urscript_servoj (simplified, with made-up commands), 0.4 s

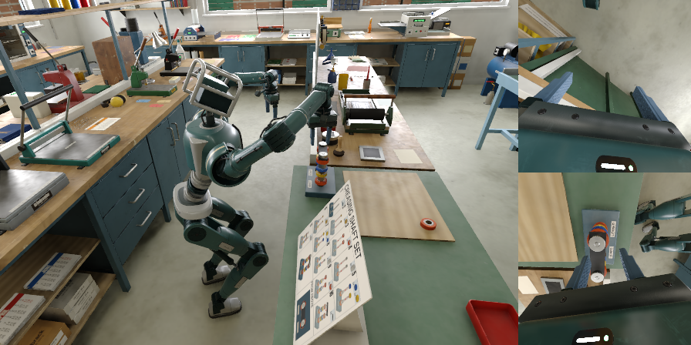R joints 149 43 -125 90 -50 100 140, 426 -261 238, 0 0 -100, -98 21 0, 52. L joints 138 55 -117 103 -62 98 -137, 412 284 161, 0 0 -100, 0 100 0, 110. Torso joints 266. Base. Camera -134 -1245 807, 24 81 -54, 95 -31 -4
right: servoj([2.5964, 0.7428, -2.1826, 1.5649, -0.8799, 1.7478, 2.4404])
right: rq_move(134)
left: servoj([2.4036, 0.9659, -2.0344, 1.7937, -1.0826, 1.7161, -2.3858])
left: rq_move(0)
set_torso([0.266])
set_base([0.000, 0.000, 0.0000])

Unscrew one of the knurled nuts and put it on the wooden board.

right: servoj([2.6111, 0.6903, -2.2404, 1.5087, -0.8463, 1.7307, 2.7824])
set_base([0.000, 0.000, -0.0001])
